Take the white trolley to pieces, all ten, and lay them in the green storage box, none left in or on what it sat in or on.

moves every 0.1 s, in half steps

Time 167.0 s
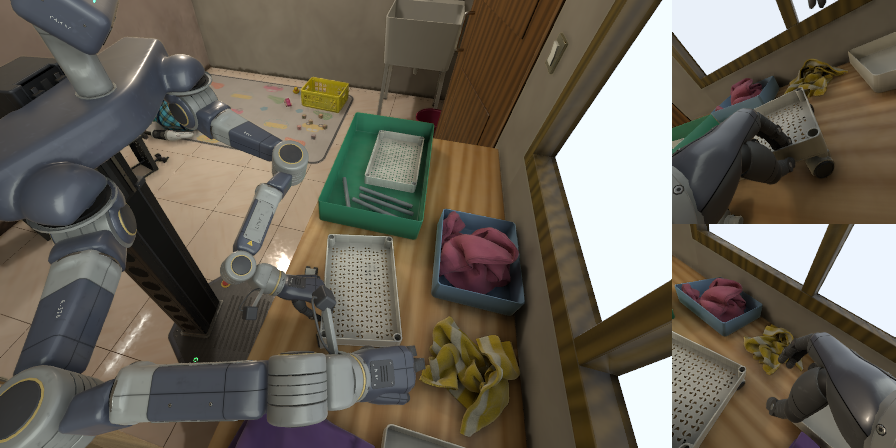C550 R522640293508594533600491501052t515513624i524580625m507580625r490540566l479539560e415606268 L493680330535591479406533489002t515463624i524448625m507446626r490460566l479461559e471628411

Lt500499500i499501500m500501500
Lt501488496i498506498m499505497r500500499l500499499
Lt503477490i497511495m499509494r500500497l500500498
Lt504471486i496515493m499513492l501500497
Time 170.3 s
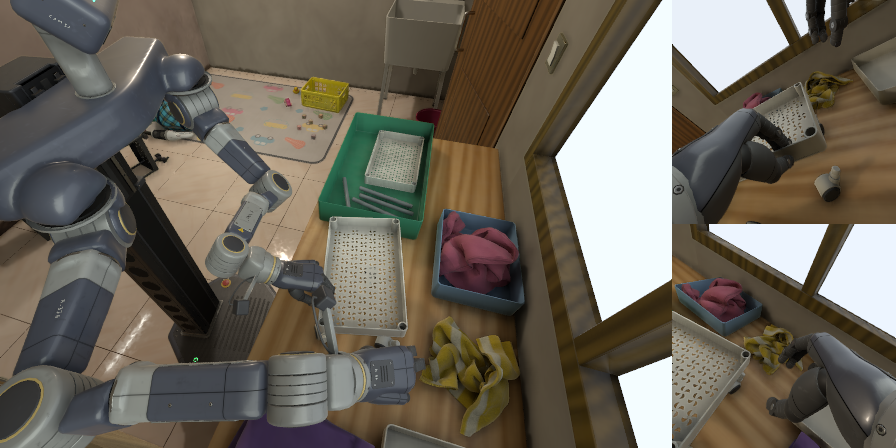C550 R522640293508594533600491501052t515513624i524580625m507580625r490540566l479539560e415606268 L493663330535593490406534493000t514460623i524450625m507447625r490457555l478458551e455651407

Le457532488
Lt507464479i494520489e455530487
Le454526485
L498496504e457522488
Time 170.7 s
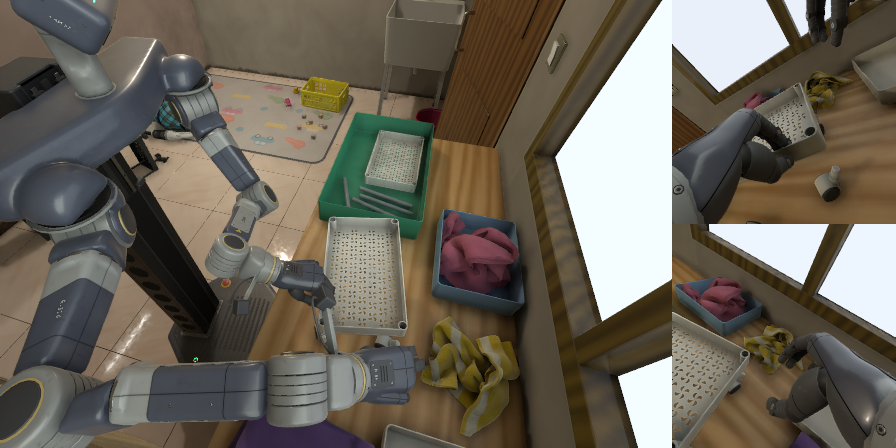C550 R522640293508594533600491501052t515513624i524580625m507580625r490540566l479539560e415606268 L493662330535593490406534493000t515460623i523449625m507447625r490457555l478458551e445657405

L502492519500502500500e476518504
L508488539500506500500
L517482568500508500500
L521480592500508500500
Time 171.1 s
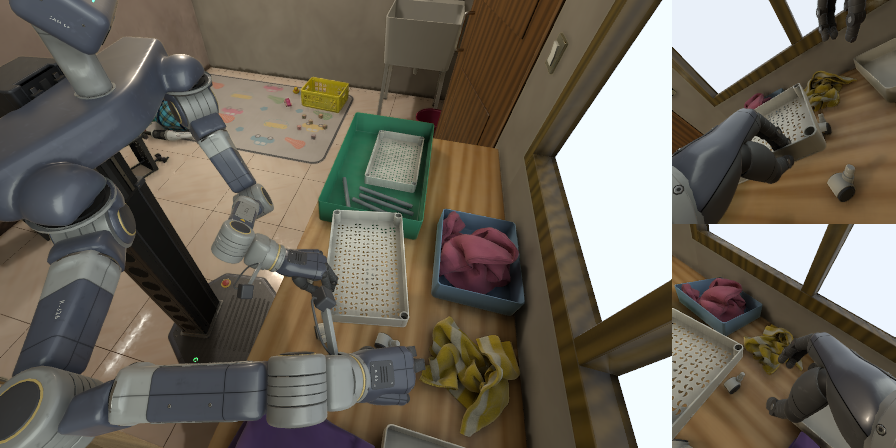C550 R522640293508594533600491501052t515513624i524580625m507580625r490540566l479539560e415606268 L496660338534593488406534497000t515460623i523449625m507447625r490457555l478458551e442663410

L524486604500506500500
L524494607502506501500
L524496609502504501500
L522498608500502500500
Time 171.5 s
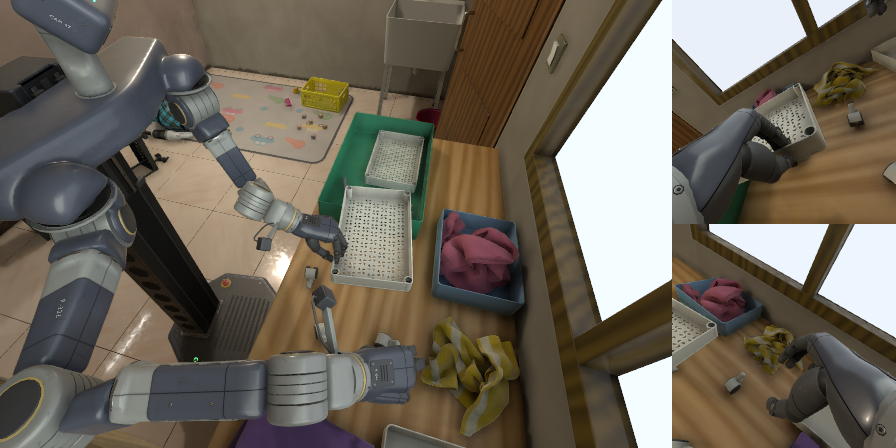C550 R522640293508594533600491501052t515513624i524580625m507580625r490540566l479539560e415606268 L501658361533594487406533501000t515460623i523449625m507447625r490457555l478458551e440671425

L522500608500502500500
L524498609502504501500
L524498609
L524498609500502500500
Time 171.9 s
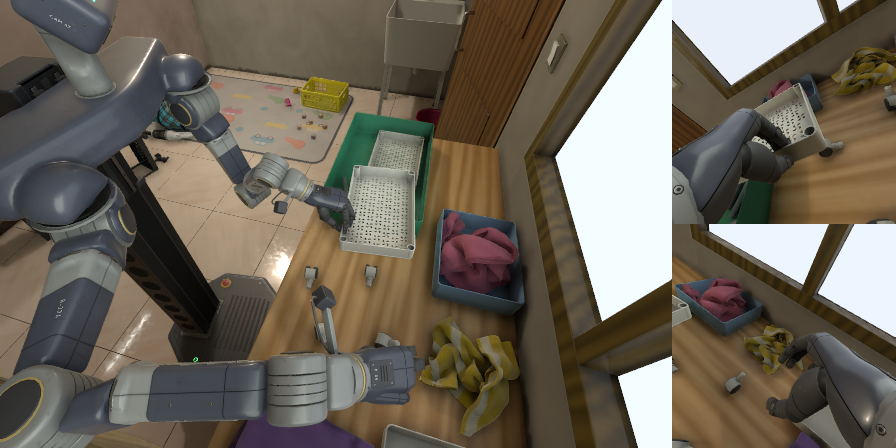C550 R522640293508594533600491501052t515513624i524580625m507580625r490540566l479539560e415606268 L507658385532594486405532503000t515460623i523449625m507447625r490457555l478458551e433676436

L524498609500502500500t507465480m498520487
L524498609501502498500
L524500609501502498500
L524500609502504501500
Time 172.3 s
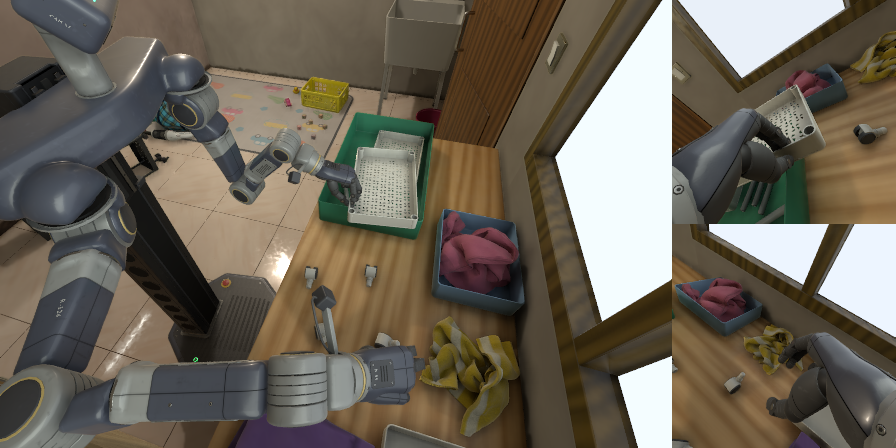C550 R522640293508594533600491501052t515513624i524580625m507580625r490540566l479539560e415606268 L513658408531594485406532505000t515460623i523449625m506448625r490457555l478458551e428678443

L524498609
L524498609500502500500
L524498609500502500500
L524498609500504500500
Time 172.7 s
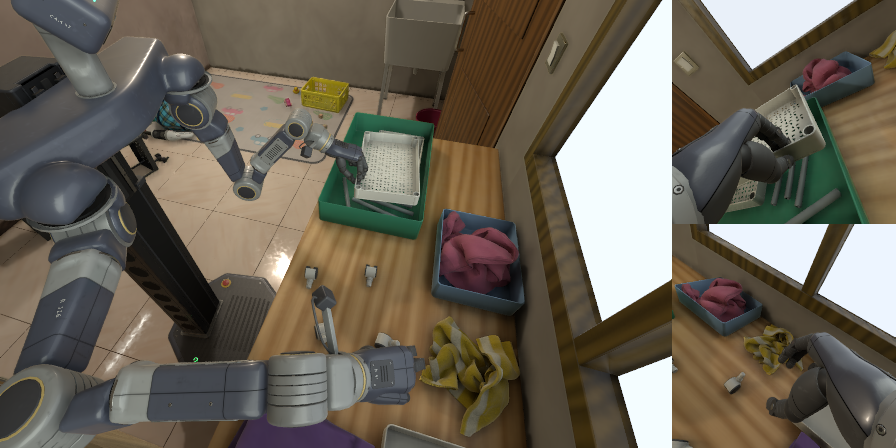C550 R522640293508594533600491501052t515513624i524580625m507580625r490540566l479539560e415606268 L519658432530594485405531507000t515460623i523449625m506448625r490457555l478458551e429678447

L524498609
L524500609501502498500
L524500609503504499500
L522500608e535480543
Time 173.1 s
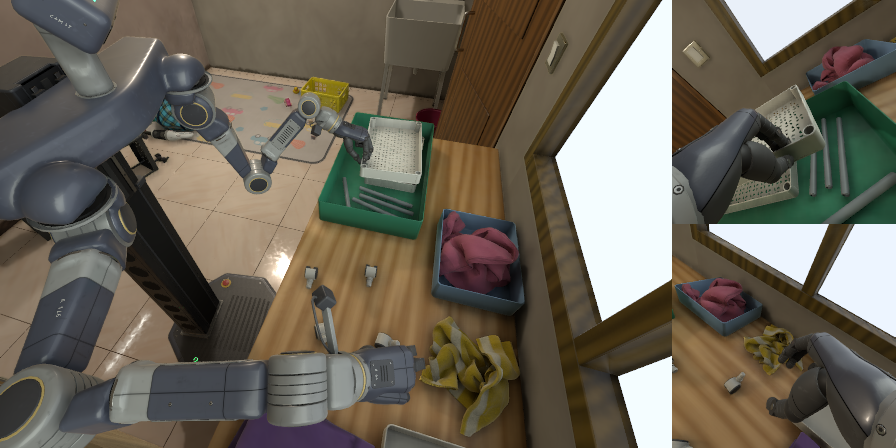C550 R522640293508594533600491501052t515513624i524580625m507580625r490540566l479539560e415606268 L525659456529594484406531510000t515460623i523449625m506448625r490457555l478458551e436675453

L523504606500502500500
L525516601500502500500
L524546576502502501500
R497498501 L520574547
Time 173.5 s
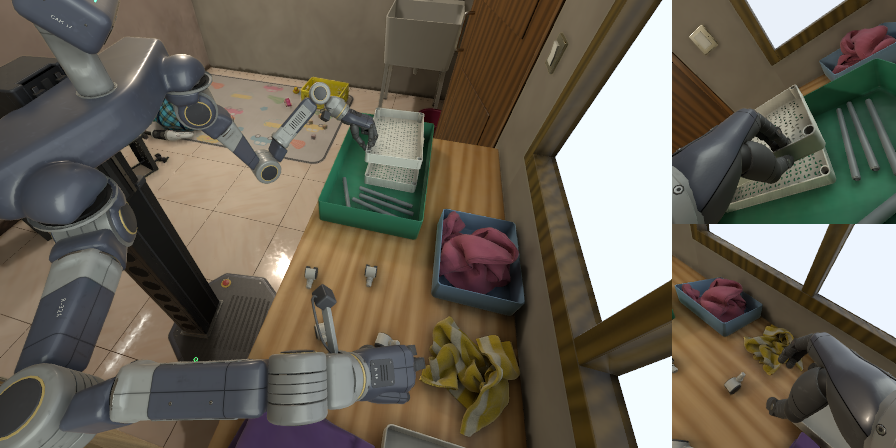C550 R522640293508594533600491501052t515513624i524580625m507580625r490540566l479539560e415606268 L531664477528595484405530512000t515460623i523449625m506448625r490457555l478458551e441671461

L514576522501500503500
L508562506
L502544501502500501500
L498532499501500503500t504473487i496516492m499514491
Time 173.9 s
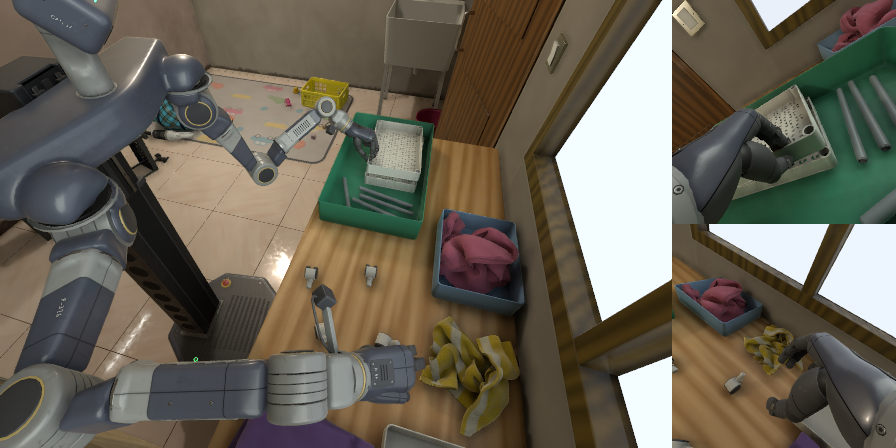C550 R522640293508594533600491501052t515513624i524580625m507580625r490540566l479539560e415606268 L533678480526595484405528513000t515460623i523449625m506448625r490457555l478458551e438673459

L498518499t501490497i499506498m500505498
Lt500501500i500499500m499499500
L498500499t500502500i499498500m499498500
L497500501t500502500i499497500m500497500
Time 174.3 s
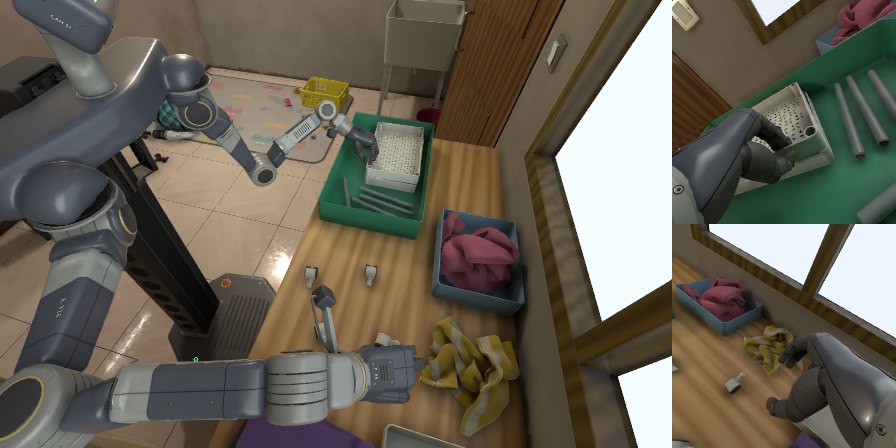C550 R522640293508594533600491501052t515513624i524580625m507580625r490540566l479539560e415606268 L533681480525595484405527513001t515463624i524447626m506446626r490457555l478458551e437674459

L497500501t500503500i499496500m500496500
Lt500512500i500485500m499488500r500502504l500502504
Lt500511500i500487500m500489500l500501503
Lt500507500i501490500r500502507l501502506
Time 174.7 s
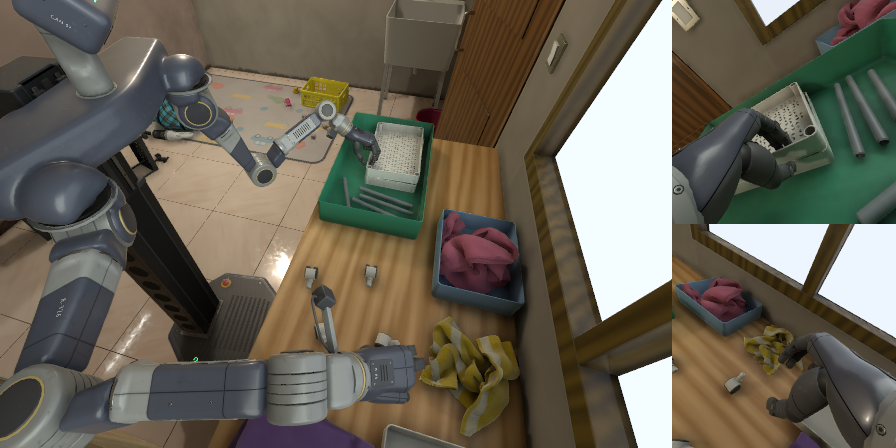C550 R522640293508594533600491501052t515513624i524580625m507580625r490540566l479539560e415606268 L533681480525595484405527513021t515472624i523436626m506436625r490458559l478459553e437674459

Lr500500504l501500503
Lr500500502l500500503
L498500499r500500502l500500502
Lr500500502
hold
Lr500500502l501500501
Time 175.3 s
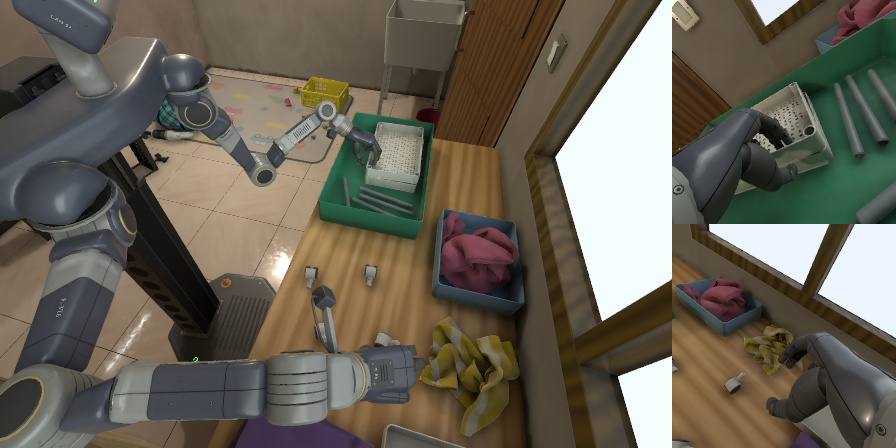C550 R522640293508594533600491501052t515513624i524580625m507580625r490540566l479539560e415606268 L533681480525595484405527513026t515473624i524432626m506433625r490459565l478460559e437674459

hold
hold
R490504511496498500500 L497484501t500509501i500492500m500491500r500501501l500501501
R478512523493496501500 L498464499t500513501i500487500m500486500
R463524540488492501500e480490495 L498436495m500488500e510494507
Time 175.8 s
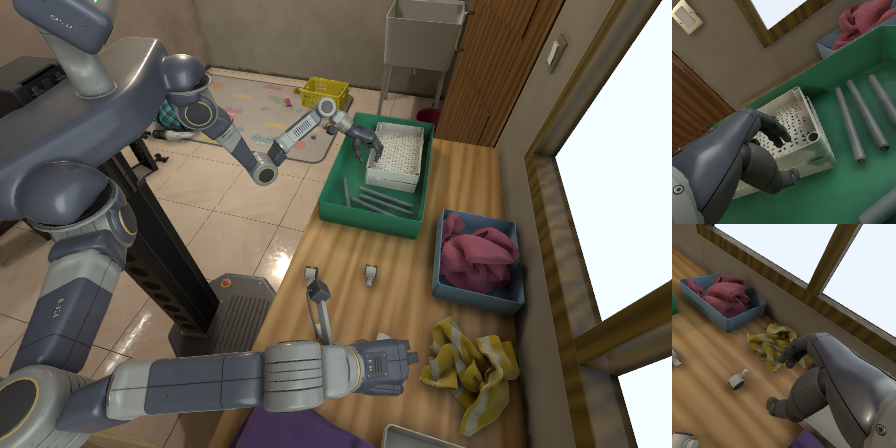C550 R519642296507595529600492503052t515513624i524580625m507580625r490540566l479539560e414606268 L533676479525595484405527512044t514482625i524423626m506423626r490460566l478461560e438673460

R451536556484490501500e474486494 L498418481502500501500e532480513
R443540564481490502500e474484494 L497428454503502504500
R440542566481488502500e478484496 L498454421504502506500
R440544566481488502500e487482498 L495478403504502506500e505500476
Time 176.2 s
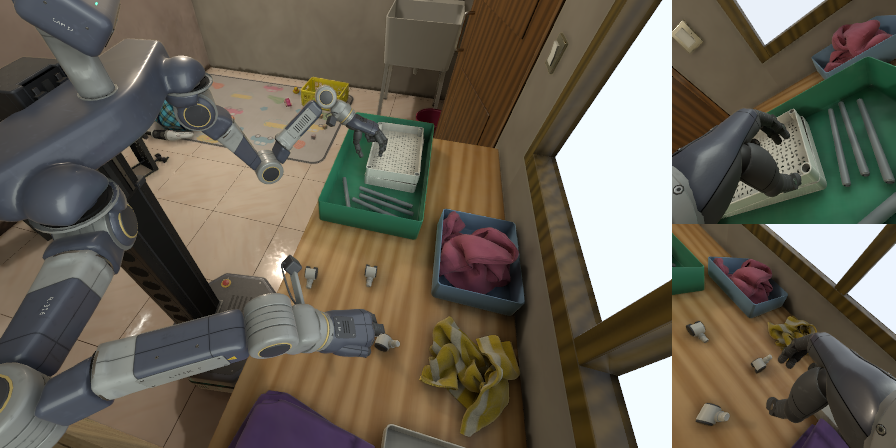C550 R507652310503599516599495513052t515513624i524580625m507580625r490540566l479539560e408602267 L533663466522596486404524514052t514486625i524420626m506420626r490460566l478461560e444671460

R440544566481488502500e497480501 L495490398504504506500
R442548566481488502500e507482503 L494498397504504506500
R447556561483488503500 L494500395506504507500
R460566547488492503500 L496498396506502507500
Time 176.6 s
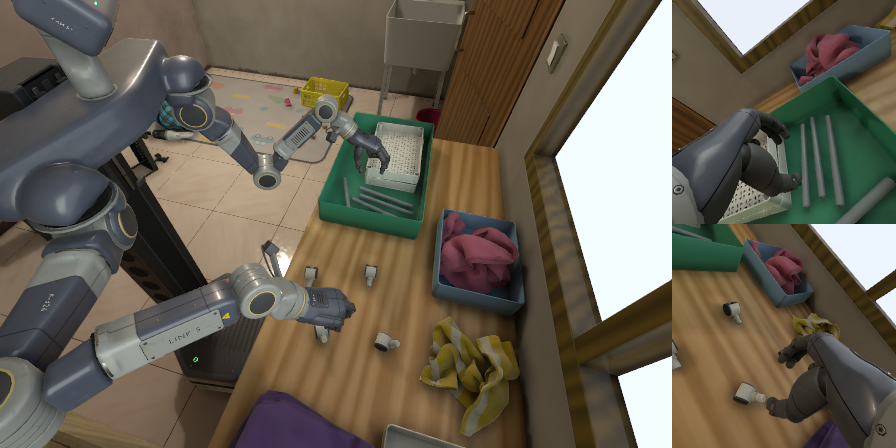C550 R495663323501600502598499522052t515513624i524580625m507580625r490540566l479539560e408599267 L531662443517598490403519518052t514486625i524420626m506420626r490460566l478461560e444672454

R475572530493494501500 L498498397504502506500
R486558515 L496498396504504506500
R493538506e509522500 L494498395504504506500
R496518500 L494498397504504506500
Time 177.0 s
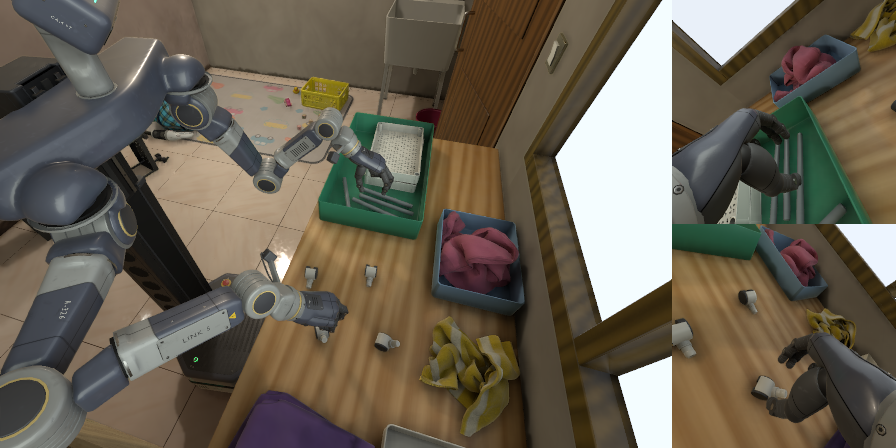C550 R493675326500600501597500524052t515513624i524580625m507580625r490540566l479539560e410606267 L530662420512599492403513520052t514486625i524420626m506420626r490460566l478461560e447670447

R497504501498500499500 L494498397504504506500
L495500398504502506500
L495498398504502506500
L495498398504504506500
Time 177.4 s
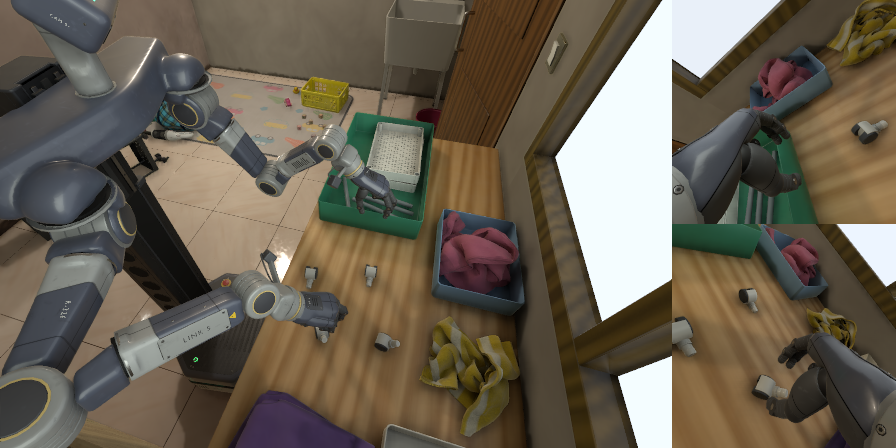C550 R493675326500600500597500523052t515513624i524580625m507580625r490540566l479539560e410606267 L529662397507600496403507523052t514486625i524420626m506420626r490460566l478461560e452666439

L495498398504504506500
L495500398506502507500
L494508402504502506500
L495532418502502505500
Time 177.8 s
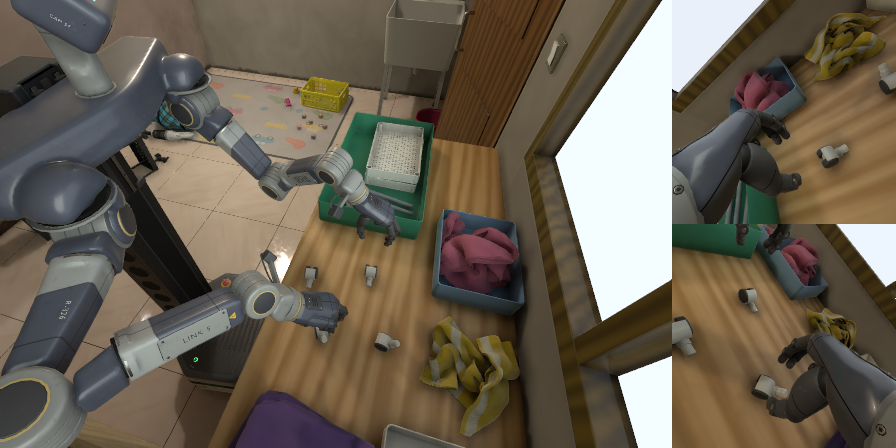C550 R493675326500600500597500523052t515513624i524580625m507580625r490540566l479539560e410606267 L528664375501600499403501525052t514486625i524420626m506420626r490460566l478461560e458659428

L495554440501502503500
L497554470502502501500
L499540493
L497518501
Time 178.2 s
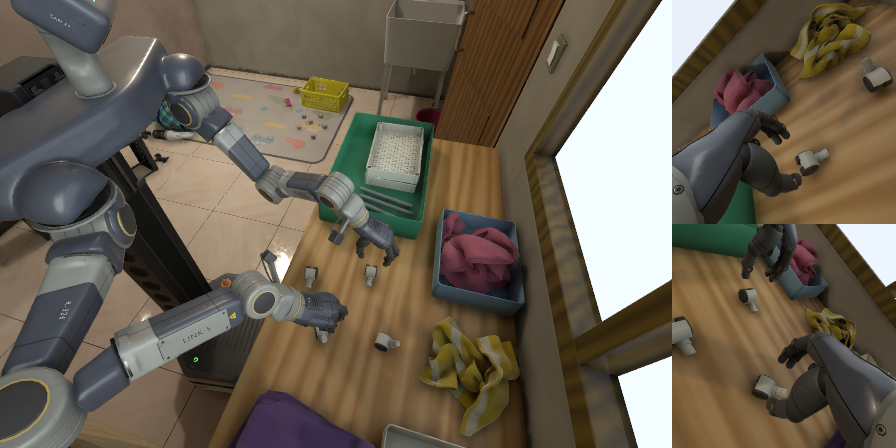C550 R493675326500600500597500523052t515513624i524580625m507580625r490540566l479539560e410606267 L528674368500600501403500526052t514486625i524420626m506420626r490460566l478461560e456660425

L496504503498500499500
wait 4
L498498504
hold
hold
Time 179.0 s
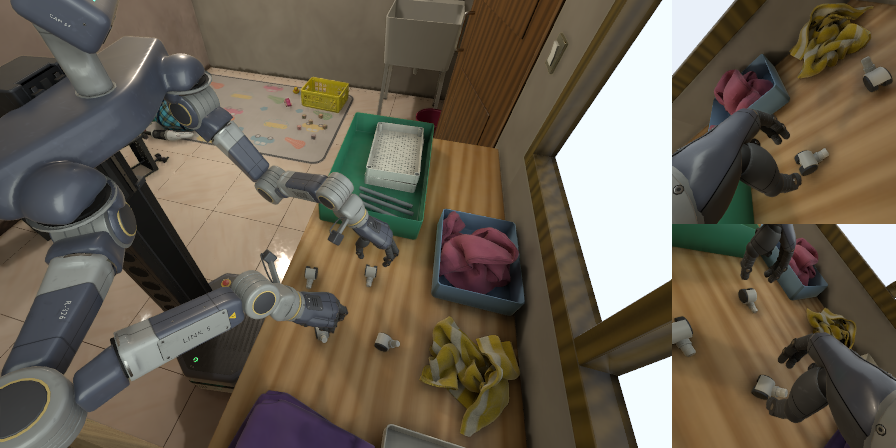C550 R493675326500600500597500523052t515513624i524580625m507580625r490540566l479539560e410606267 L528674368500600500403500526052t514486625i524420626m506420626r490460566l478461560e455661426

hold
R499510502500502500500 L498510504500502500500
R499522502 L500522504
R499534502500504500500 L500534504500504500500
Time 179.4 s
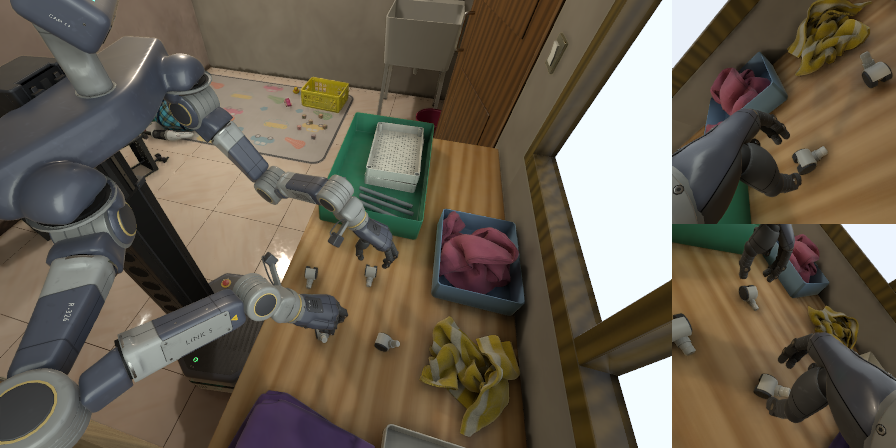C550 R493678326500600500597500522052t515513624i524580625m507580625r490540566l479539560e411608267 L528678369500600500404500527052t514486625i524420626m506420626r490460566l478461560e454661426

R500542500 L498542504
R497546501e506532505 L498546504
R497542501t500504500i500496500m500496500e506526505 L499542502t501493500i500505500m500505500
R499534502t500505500i500495500m500495500 L497534501
